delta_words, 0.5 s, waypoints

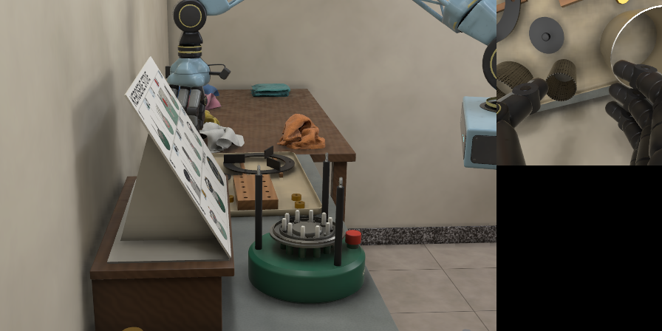R -145 402 1700, 0 100 -2, -27 -2 -96, 78, tips 0 -52 176, 30 49 178, 0 49 178, -30 49 178. Base. Camera 1369, 0 29 96, 100 0 0

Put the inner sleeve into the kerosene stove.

R left 28 down 36 away 42 cw 2 close 1t500500500i500500500m500500500r500500500 B500500500
